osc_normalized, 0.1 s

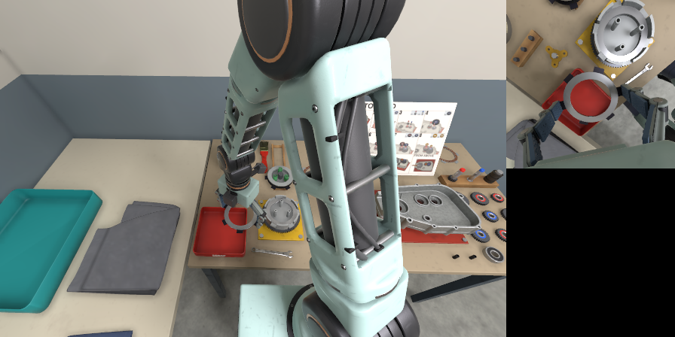R 331 182 113, 0 0 -100, -51 -86 0, 126. Base. Camera -4 136 753, 63 1 -77, 2 -100 0

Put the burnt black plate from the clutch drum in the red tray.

[-0.018, 0.075, -0.032, 0.012, -0.001, -0.072, -0.71, 0.000, 0.000, 0.000]
